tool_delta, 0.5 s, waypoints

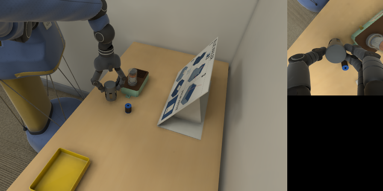R -129 599 675, 0 100 0, 91 0 41, 46, tips 0 -35 176, 15 34 178, -15 34 178. Base. Camera 686, 3 69 72, 100 -5 0

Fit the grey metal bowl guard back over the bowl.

R510536391500500500485t500514497i500488498m500488498 B500500500
